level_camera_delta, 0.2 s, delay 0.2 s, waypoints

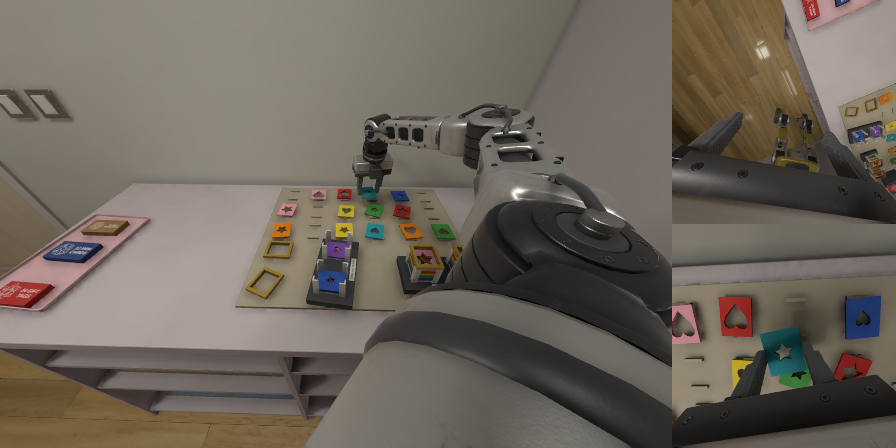R 106 391 639, -2 99 16, 99 0 16, 50. L -470 -24 41, 0 100 0, 64 0 77, 110. Base. Head -50 40. Camera 1316, 0 64 77, 100 0 0

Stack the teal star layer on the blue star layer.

R468471408499459500497 L500500500 B500500500 E503498
